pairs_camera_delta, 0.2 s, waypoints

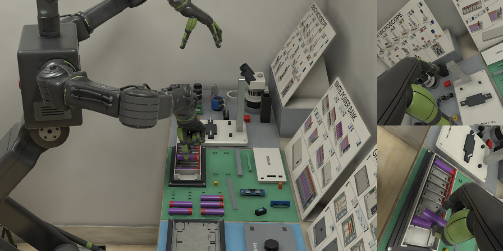R -2 91 1908, 5 99 15, 25 -16 95, 6, tips 15 32 124, 16 60 125, 7 45 63, -10 42 56, -22 42 51. L 39 -262 2028, -1 90 43, -98 7 -16, 96, tips 15 12 123, 21 -106 124, 4 -106 125, -13 -107 122, -28 -104 102. Base. Camera 1743, 1 -90 -43

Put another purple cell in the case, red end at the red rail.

R: position x=+1 y=+5 z=+14 rotation rx=-0.6 ry=-9.4 rz=-4.7 grip=-6 thumb thumb_x=+1 thumb_y=+11 thumb_z=-3 index index_x=+2 index_y=-11 index_z=-4 middle middle_x=+0 middle_y=+0 middle_z=+0 ring ring_x=+0 ring_y=+0 ring_z=+0 little little_x=+0 little_y=+0 little_z=+0 | L: position x=+0 y=+0 z=+1 | base forward=+0 left=+0 turn_left=+0.0
